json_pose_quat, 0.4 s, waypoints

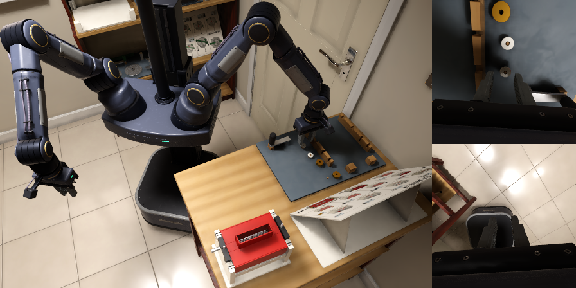R 503 -149 112, 0 0 -100, 5 -100 0, 24. L 91 605 53, 0 0 -100, 53 -85 0, 34. Base. Camera 875 444 969, -60 -15 -79, -21 98 -3
{"right": {"position": [0.503, -0.149, 0.112], "rotation": [0.001, 1.000, 0.024, 0.001], "gripper": 0.024}, "left": {"position": [0.091, 0.605, 0.053], "rotation": [0.000, -0.961, -0.276, -0.001], "gripper": 0.034}, "base": [0.000, 0.000, 0.000]}

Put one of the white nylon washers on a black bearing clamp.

{"right": {"position": [0.504, -0.149, 0.112]}, "left": {"position": [0.094, 0.604, 0.028], "rotation": [0.001, -0.961, -0.276, -0.001]}}
